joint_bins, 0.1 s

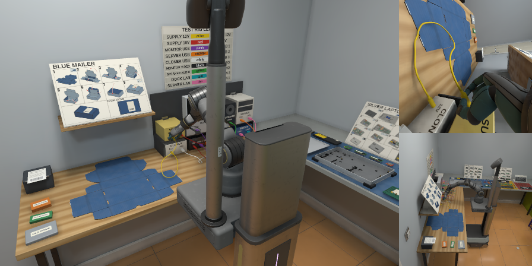R joints -7 47 -29 86 -96 -62 15, 608 -5 128, 57 -1 -82, 1 100 0, 1, tips 14 30 90, 15 48 91, 5 38 53. Torso joints 580. Base. Camera -630 546 753, 79 -46 -40, -51 -86 -1

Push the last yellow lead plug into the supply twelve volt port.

128 130 128 125 128 128 130 0 128 124 130 127 131 130 128 128 127 128 128 128 128
